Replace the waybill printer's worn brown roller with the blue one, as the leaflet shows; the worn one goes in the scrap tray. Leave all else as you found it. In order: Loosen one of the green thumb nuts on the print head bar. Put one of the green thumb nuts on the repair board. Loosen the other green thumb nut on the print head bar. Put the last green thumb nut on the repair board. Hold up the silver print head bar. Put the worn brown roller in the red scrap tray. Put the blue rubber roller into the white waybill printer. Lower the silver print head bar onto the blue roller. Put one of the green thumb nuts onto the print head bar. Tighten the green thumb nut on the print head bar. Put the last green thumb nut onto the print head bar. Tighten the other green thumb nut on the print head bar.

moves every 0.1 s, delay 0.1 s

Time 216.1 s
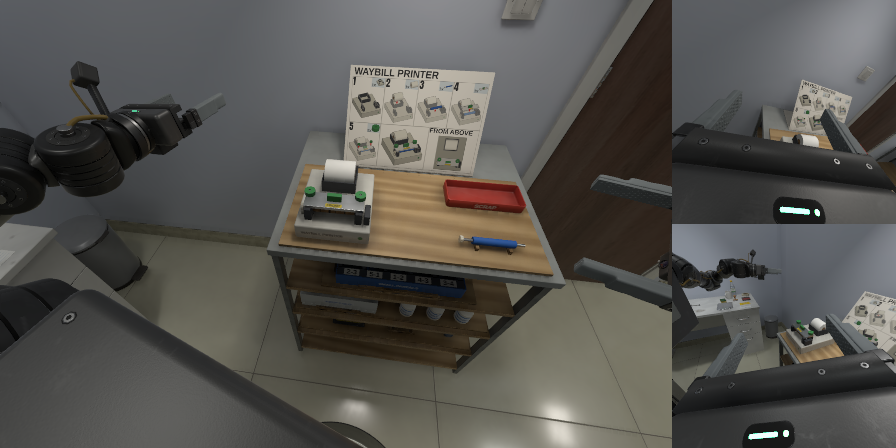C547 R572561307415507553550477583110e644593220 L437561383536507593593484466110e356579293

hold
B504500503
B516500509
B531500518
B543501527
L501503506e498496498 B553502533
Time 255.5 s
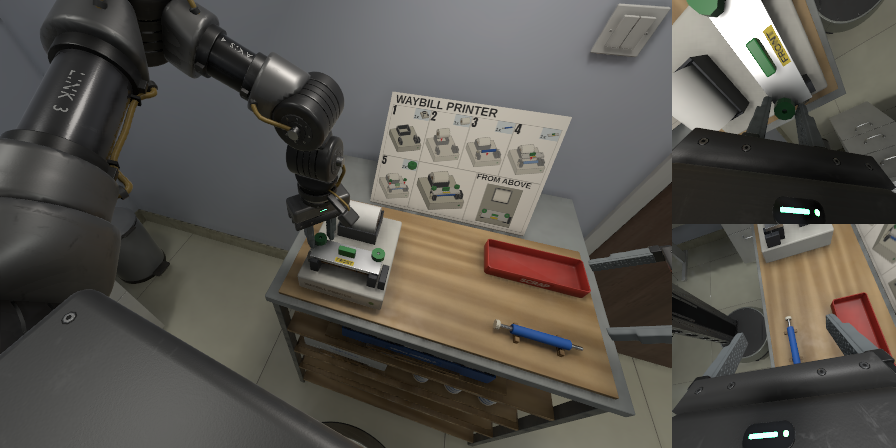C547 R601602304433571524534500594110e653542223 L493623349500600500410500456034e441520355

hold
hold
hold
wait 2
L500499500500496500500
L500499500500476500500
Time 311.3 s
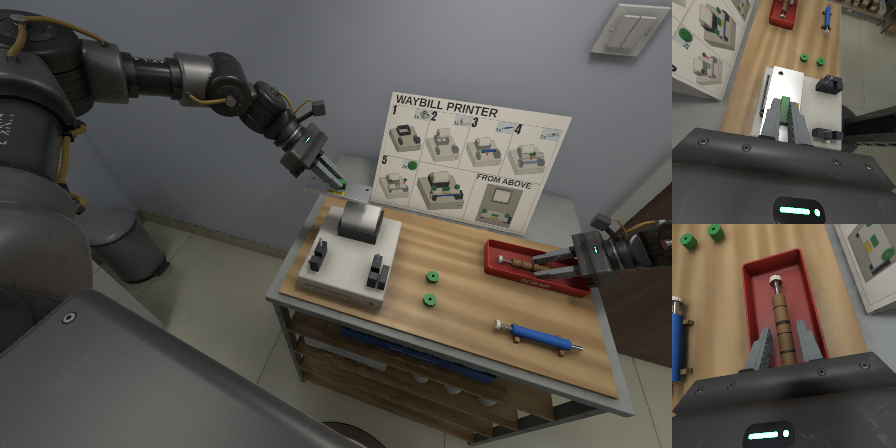C547 R617645344433571523533500594036e627566272 L504604373570567476467500406012e406536351

hold
R500494500
R500483500
R499470496
R497461489
R494466477
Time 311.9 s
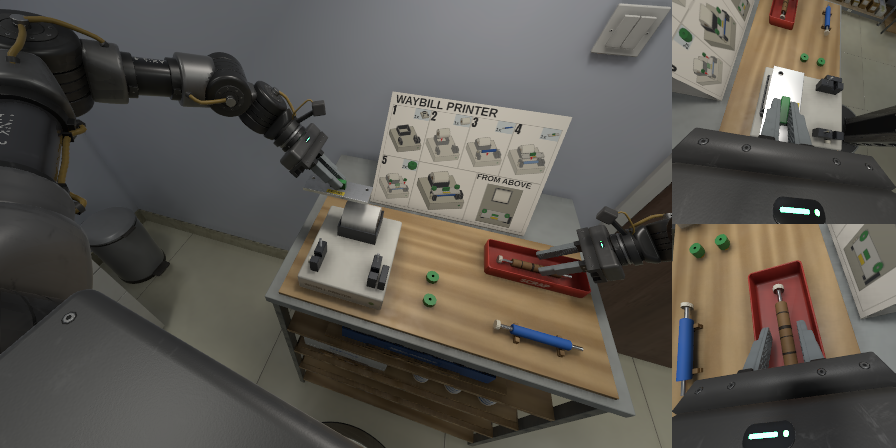C547 R617638343433571523533500594036e630561270 L504604373570567475467500406012e406536351

R490482460500499500500
R487496449
R486501447
R485502446
R485503448
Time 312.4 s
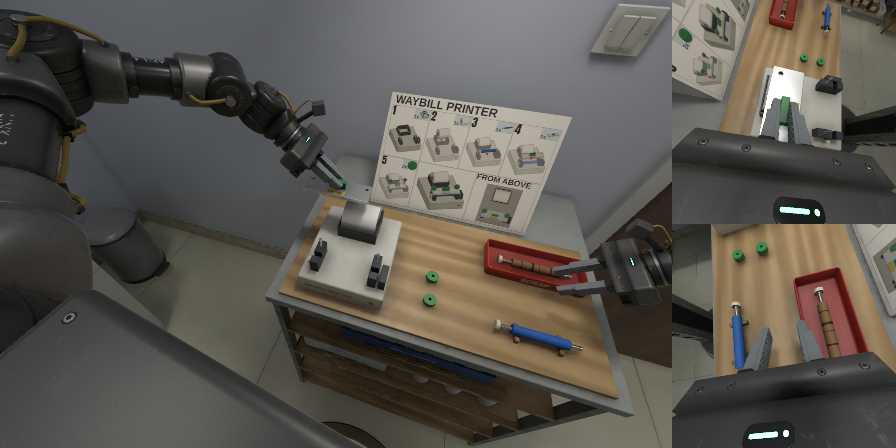C547 R611629323434571523533500594036e646552247 L504604373570567476467500406012e406536352

R487503455
R490502465
R494501479
R498501490
hold
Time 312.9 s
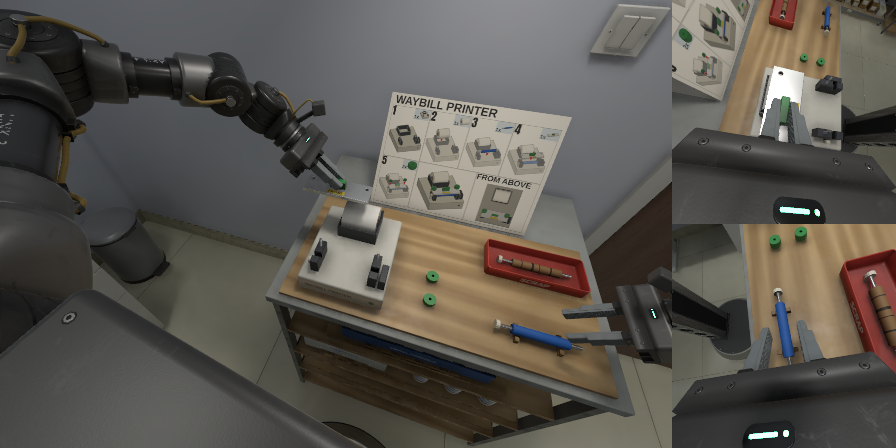C547 R605630303434571523533500594036e652553227 L504604374570567476467500406012e406536352

R500500500
hold
R498504500
R496511501
R493519502
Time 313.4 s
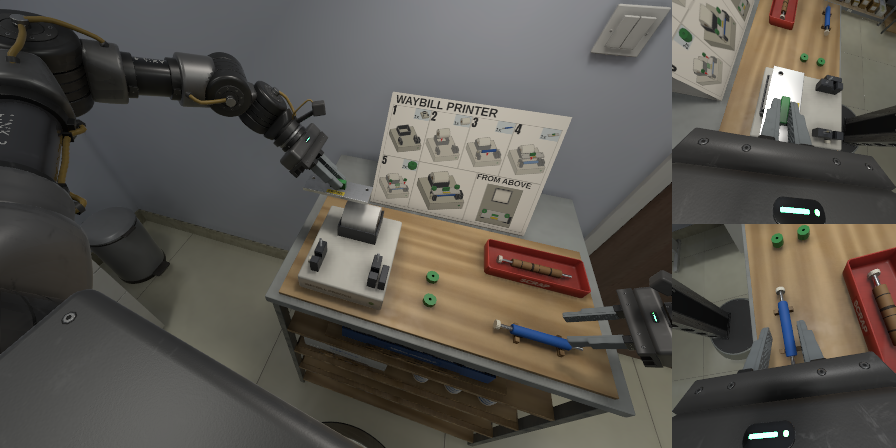C547 R605632302433571523533500595036e652554228 L504604373570567476467500406012e406536352

R492525503
R491525503
R492521502
R495514501
R498506500
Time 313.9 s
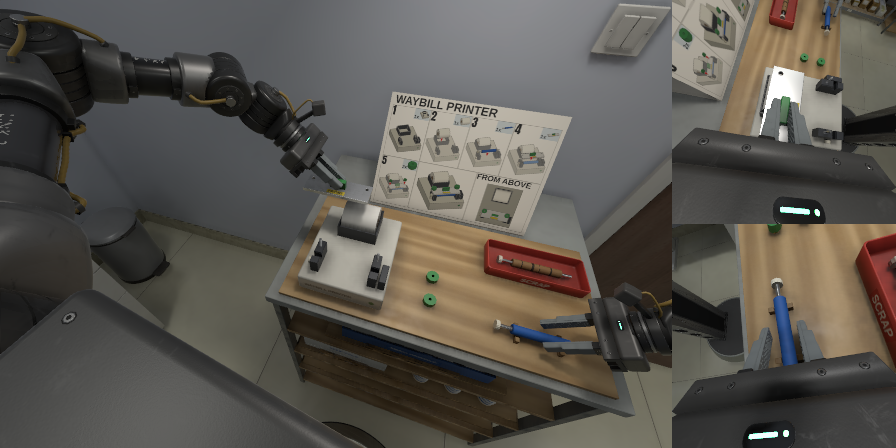C547 R601643304433571523532500595036e651560232 L504604373570567476467500406012e406536351

hold
hold
R500499500500500500464
hold
hold
R500500499
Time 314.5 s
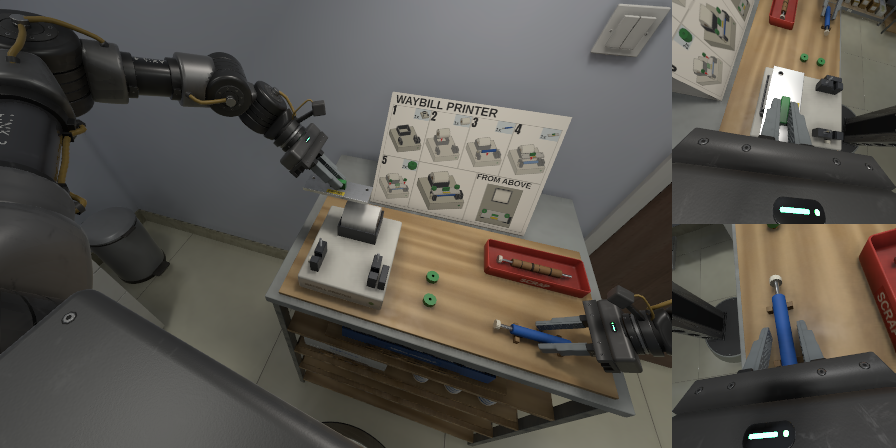C547 R600644304433571523533500595030e651561232 L504604373570567476467500406012e406536351

hold
hold
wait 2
R500489500
R499477500
R496464501
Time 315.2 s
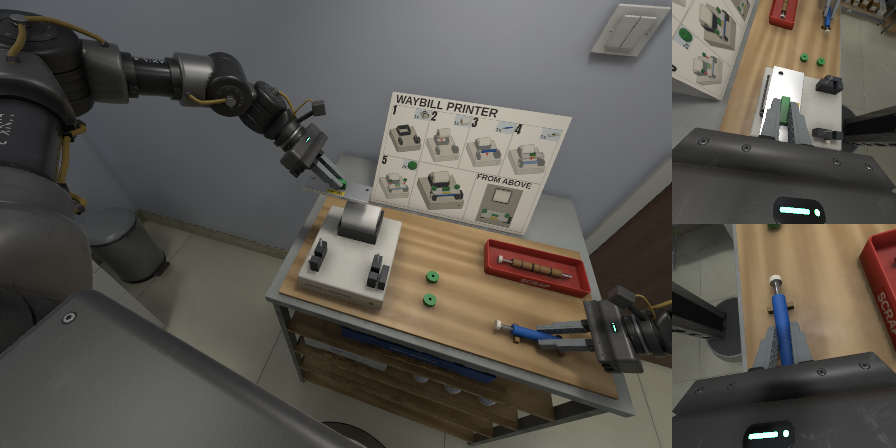C547 R600643304433571523533500594019e651560231 L504604373570567476467500406012e406536351

R491457503
R483454506
R474457508e499481505
R463469512e497486515
R454482515e493494525
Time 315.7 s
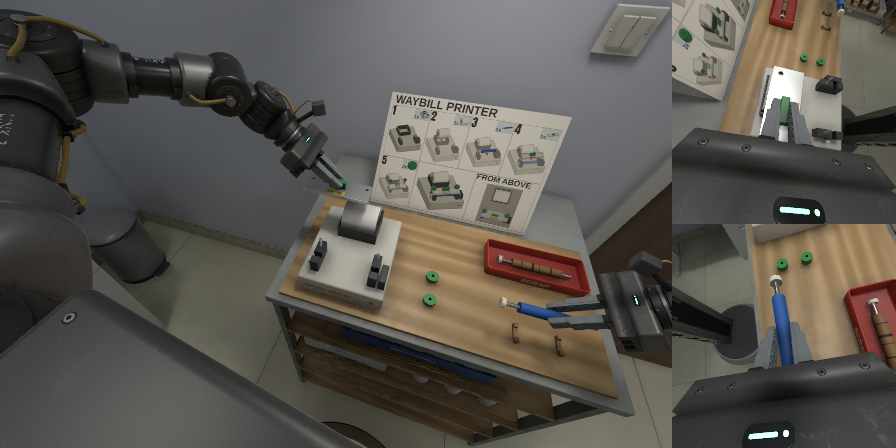C547 R592619307434571523533500594019e651549232 L504604373570567476467500406012e406536352

R449491518e489499533
R449496518
R449500517
R448500517
R448499517
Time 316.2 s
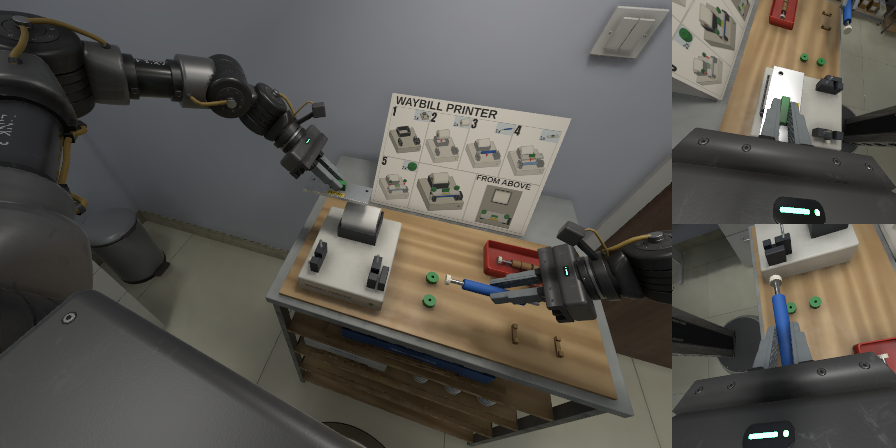C547 R567618316433571523532500595019e646550247 L504605373570567476467500406012e406536352

R448499517e476503540
R449500518e472501540
R449499518
R449499517
R448500516
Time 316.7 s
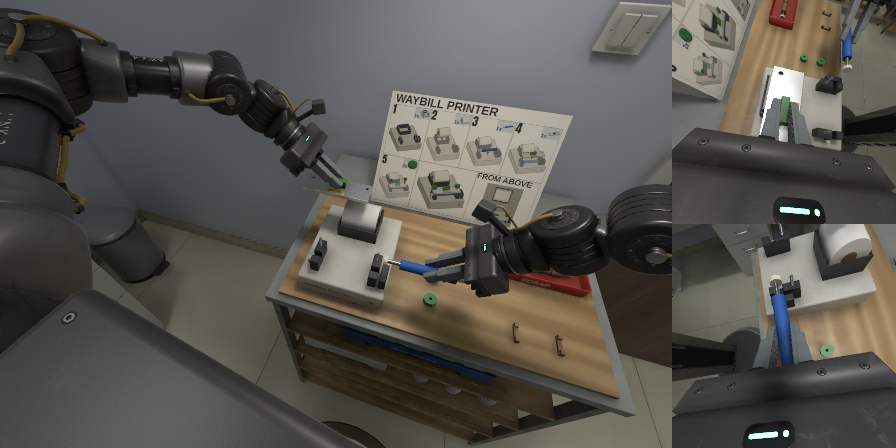C547 R540616325433571523533500595019e632551269 L504604373570567476467500406012e406535351

R449499517
R450500517
R452502516
R457505515
R472512510
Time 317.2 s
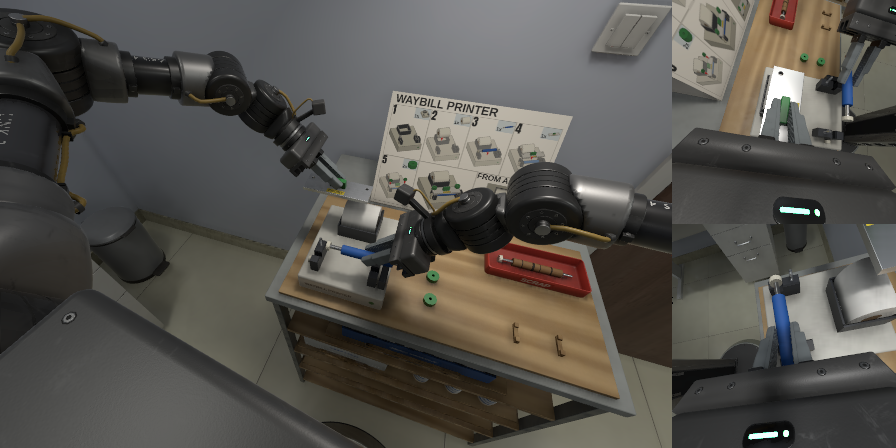C547 R513617335433571522532500595019e611554287 L504604373570567476467500406012e406535351

R487517504
R497513500
L501499499
hold
hold
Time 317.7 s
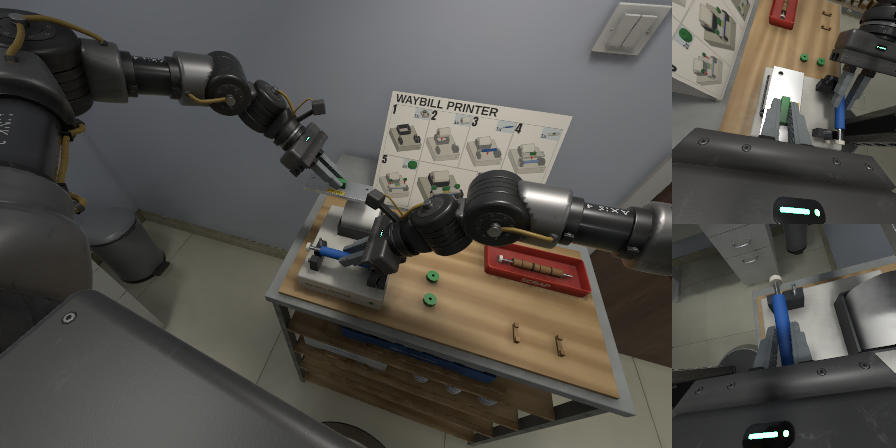C547 R505622338433571523533500594019e604558291 L504604373570567476467500406012e405535351

R500505500e501500499
R501509501
R501511500
R500511500
R500511500
